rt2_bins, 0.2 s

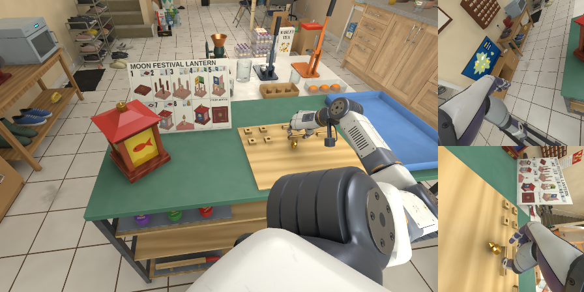R 216 -762 71, 9 -41 -91, 97 23 -1, 22, tips 15 21 125, 15 72 126, 6 43 74, -10 40 67, -21 39 60. L 594 52 274, 0 0 -100, -100 0 0, 96, tips 15 12 123, 21 -106 124, 4 -106 125, -13 -107 122, -28 -104 102. Base. Head -54 44. Camera 98 -67 621, 42 -58 -69, -81 -58 0

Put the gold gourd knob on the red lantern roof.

0 128 128 121 128 128 128 197 128 128 128 128 128 128 128 128 128 128 128 128 128 128 128 128 128 128 128 128 128 0 128 128 128 128 128 128 128 128 128 128 128 128 128 128 128 128 128 128 128 128
